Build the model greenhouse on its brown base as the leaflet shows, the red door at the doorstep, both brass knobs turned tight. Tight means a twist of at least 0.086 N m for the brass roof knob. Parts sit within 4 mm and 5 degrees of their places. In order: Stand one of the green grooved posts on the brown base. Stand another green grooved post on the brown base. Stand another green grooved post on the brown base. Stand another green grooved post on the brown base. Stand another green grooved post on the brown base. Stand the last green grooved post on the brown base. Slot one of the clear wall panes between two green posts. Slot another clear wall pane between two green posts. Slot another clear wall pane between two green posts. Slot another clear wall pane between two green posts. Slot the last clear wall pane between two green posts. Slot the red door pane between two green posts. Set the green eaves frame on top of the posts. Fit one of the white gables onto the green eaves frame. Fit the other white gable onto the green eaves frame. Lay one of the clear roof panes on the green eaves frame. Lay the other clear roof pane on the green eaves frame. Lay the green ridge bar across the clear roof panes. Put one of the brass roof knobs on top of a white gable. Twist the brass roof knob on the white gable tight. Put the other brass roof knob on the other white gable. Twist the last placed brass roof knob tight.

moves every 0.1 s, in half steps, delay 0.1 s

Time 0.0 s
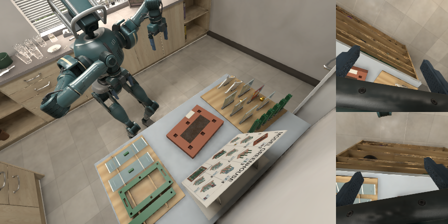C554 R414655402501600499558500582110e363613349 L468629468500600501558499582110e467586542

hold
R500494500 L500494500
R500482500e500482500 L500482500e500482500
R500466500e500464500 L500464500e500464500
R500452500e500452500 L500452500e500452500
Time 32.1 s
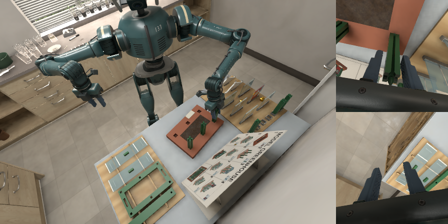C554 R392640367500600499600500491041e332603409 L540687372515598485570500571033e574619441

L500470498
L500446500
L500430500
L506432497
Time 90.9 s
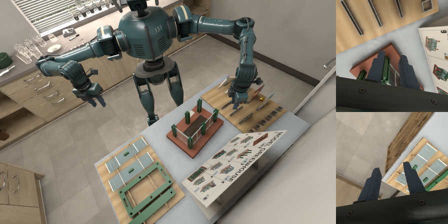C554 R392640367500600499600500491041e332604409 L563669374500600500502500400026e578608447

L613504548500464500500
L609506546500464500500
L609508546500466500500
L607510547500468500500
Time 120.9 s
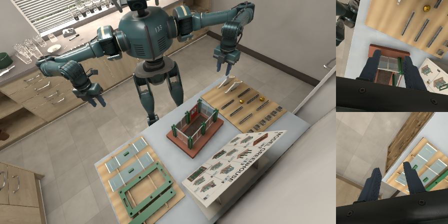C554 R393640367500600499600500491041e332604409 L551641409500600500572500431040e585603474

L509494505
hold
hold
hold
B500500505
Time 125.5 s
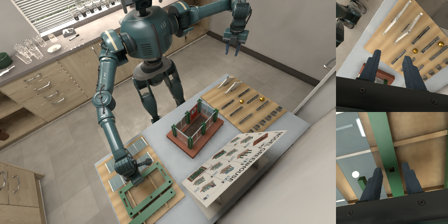C554 R433703295499600499560500420031e406628363 L567641441500600500588500453040e580603513

hold
hold
hold
hold
R500482500
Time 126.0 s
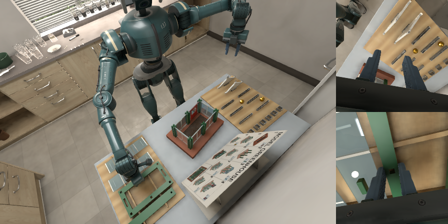C554 R433703295499600499560500420024e407628363 L567641441500600500588500453040e580603513

R502460500
R504430502
R509412509
R514404517
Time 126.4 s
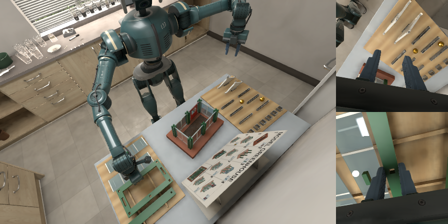C554 R434691296498600499560500420024e400622362 L567641441500600500589500453040e580603513

R520406524500498500500
R533412537
R545420550500496500500
R556434565500496500500
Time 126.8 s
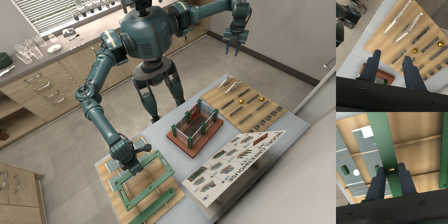C554 R441672303498600498561500421024e394613362 L567641441500600500589500453040e580603513

R565450576502494500500
R574468584502494500500
R580480589500494498500
R581490593500494498500e520492494
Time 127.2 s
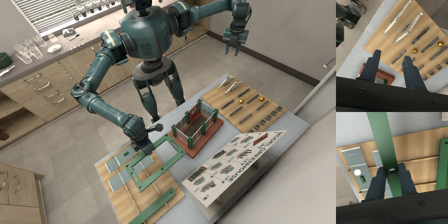C554 R456665320498600498564500423024e394610361 L567641441500600500589500453040e580603513

R581496593e530492495
R583498593502494500500
R583498593500494500500
R581498593500494500500
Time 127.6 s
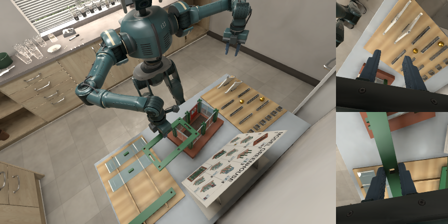C554 R473664340498600498567500426024e402609361 L567641441500600500588500453040e580603513

R581498595500494498500
R581498593502494498500
R578498589502494498500
R570498580500494500500
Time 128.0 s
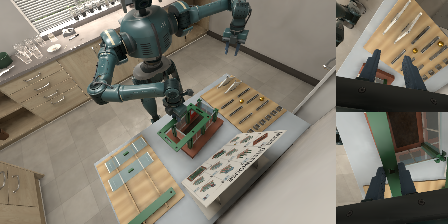C554 R489664357499600499570500428024e412610361 L567641441500600500588500453040e580603513

R558498567
R543498548500496500500
R529498532
R513498515
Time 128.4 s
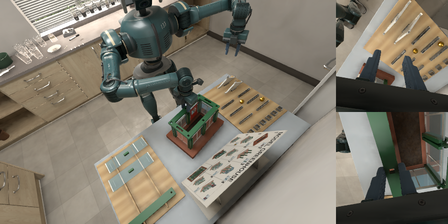C554 R500664370499600499572500431024e425610363 L567641441500600500588500453040e580603513

R504498504500500498500
hold
hold
R500514500
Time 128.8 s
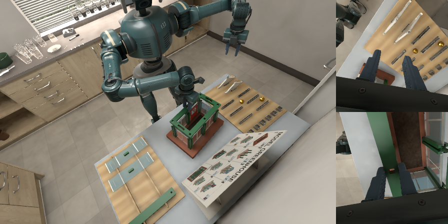C554 R501664371500600499572500431024e426610363 L567641441500600500588500453040e580603513

R500528498
R500534498
R500528500
R498524500
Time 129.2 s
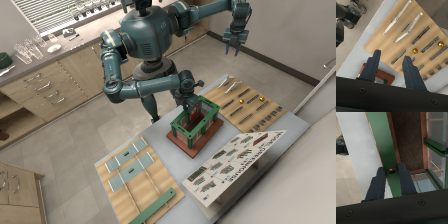C554 R501669370499600499572500431024e426612363 L567641441500600500588500453040e580603513

R500520500
R500512500
hold
hold
